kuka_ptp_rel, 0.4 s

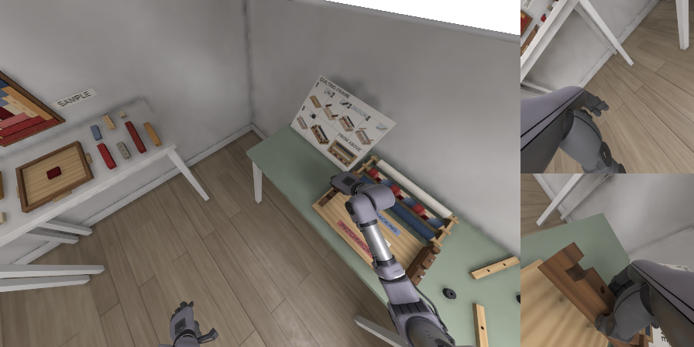R joints -5 28 114 24 -64 -26, 472 -398 894, 18 -32 -93, 86 51 0, 18, tips 15 29 124, 22 62 125, 5 62 125, -12 43 56, -28 40 51. L joints -57 17 129 163 58 -134, 84 265 753, -25 5 -97, -87 -45 20, 96, tips 15 12 123, 26 -105 124, 5 -106 125, -16 -106 122, -40 -102 103. Torso joints 503. Base. Camera 224 -10 1597, 47 -7 -88, -16 -99 0

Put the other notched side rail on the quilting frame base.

R: PTP_REL {A1 -0.36, A2 -2.63, A3 -4.56, A4 -1.08, A5 4.18, A6 -3.02}
R: GRIP(3.4)
L: PTP_REL {A1 0.00, A2 -0.07, A3 -0.01, A4 -0.02, A5 -0.03, A6 -0.05}
